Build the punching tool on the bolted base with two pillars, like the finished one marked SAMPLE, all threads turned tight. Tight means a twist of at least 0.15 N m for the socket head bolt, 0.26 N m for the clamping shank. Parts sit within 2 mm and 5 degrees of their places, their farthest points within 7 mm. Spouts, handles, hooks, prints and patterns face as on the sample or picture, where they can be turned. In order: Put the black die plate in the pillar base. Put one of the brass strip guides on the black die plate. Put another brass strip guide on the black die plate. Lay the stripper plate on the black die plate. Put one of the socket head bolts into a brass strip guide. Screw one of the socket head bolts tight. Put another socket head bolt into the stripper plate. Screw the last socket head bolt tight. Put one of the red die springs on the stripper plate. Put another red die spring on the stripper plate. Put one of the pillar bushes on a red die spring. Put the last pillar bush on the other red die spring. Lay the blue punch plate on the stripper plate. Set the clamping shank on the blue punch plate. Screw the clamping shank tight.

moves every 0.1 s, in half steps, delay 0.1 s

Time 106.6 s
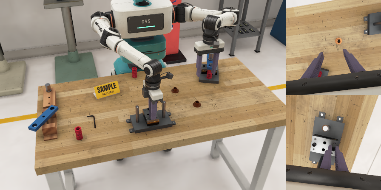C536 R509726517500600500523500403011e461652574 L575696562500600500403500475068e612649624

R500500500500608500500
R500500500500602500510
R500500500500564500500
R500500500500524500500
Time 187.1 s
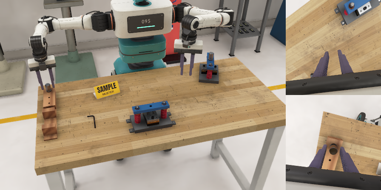C536 R371727581500600500594500534045e361669655 L551697564500600500401500514031e603646616

hold
R500500500500500500472
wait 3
R500496500500500500504
R500490500
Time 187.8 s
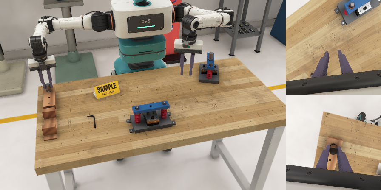C536 R371727581500600500594500534025e361669655 L551697564500600500401500514031e603646616

R502474499
R503458498
R513442494
R528434489500498500500
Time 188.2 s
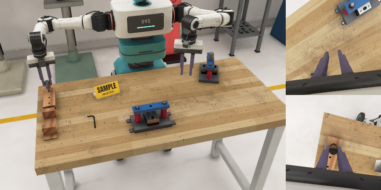C536 R371720581500600500594500534025e361668654 L551697564500600500401500514031e603646616

R552444481
R572460472500496500500
R589476464500494500500
R599486457500494500500
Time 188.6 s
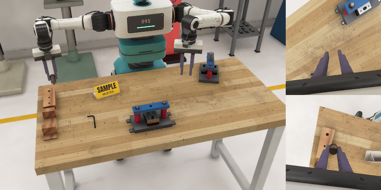C536 R384709576500600499593501536025e361666645 L551697564500600500401500514031e603646616

R603490457500494500500
R604490458501492497500
R604492458501492497500
R603494457499494498500
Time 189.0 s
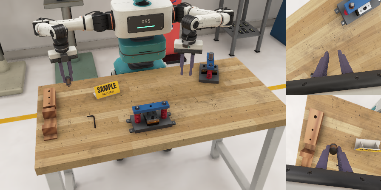C536 R406707566500600500591500541025e363661628 L551697564500600500401500514031e603646616

R605492456499494498500
R605492456499494498500
R603492457499494498500e554474417
R604492458499494498500
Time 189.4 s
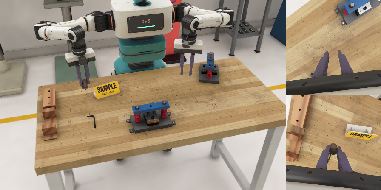C536 R426706558500600500590500545025e372657607 L551697564500600500401500514031e603646616

R604492458497492499500
R603494457498492501500
R603492457500494500500
R603492457499494498500
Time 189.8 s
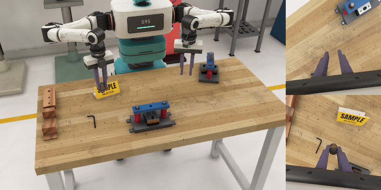C536 R451704548499600500587500550025e387652590 L551696564500600500401500514031e603646616

R603492457499494498500
R601492458499494498500
R604492458497492499500
R603494457497492499500
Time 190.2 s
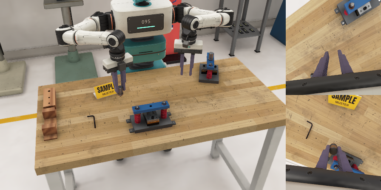C536 R474703538500600501584500554025e408649577 L551697564500600500401500514031e603646616

R601494458499494498500
R599496457499494498500
R591500460497494499500
R576508467497494499500
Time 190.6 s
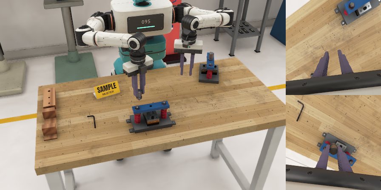C536 R496702529500600501582500558025e432648571 L551697564500600500401500514031e603646616

R553514475
R531518482
R513514491499498498500
R503508498500498500500
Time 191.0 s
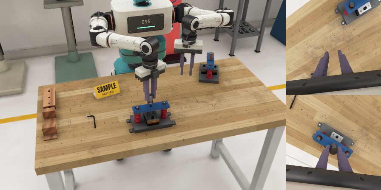C536 R507705525500600500580500559025e448649572 L551697564500600500401500514031e603646616

hold
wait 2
R500500500
R500502500
R500506500
